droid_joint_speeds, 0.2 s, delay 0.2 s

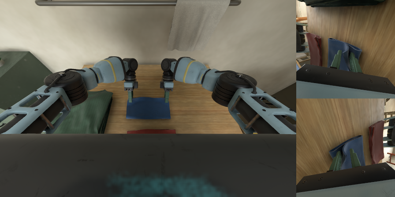R joints 93 11 -93 49 104 -101 -49, 486 -114 823, -58 2 -81, -81 4 58, 26. L joints 94 8 -96 46 104 -102 -53, 487 109 824, -59 3 -81, 81 -3 -59, 26. Torso joints 452. Base. Head 0 57. Camera 156 0 1352, 54 0 -84, 0 -100 0

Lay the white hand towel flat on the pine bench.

[0.05, 0.09, 0.02, 0.19, -0.10, 0.15, 0.07, 0.76, 0.06, 0.07, 0.00, 0.17, -0.11, 0.14, 0.05, 0.77, 0.000, 0.000, 0.000, 0.00, 0.00, 0.00]
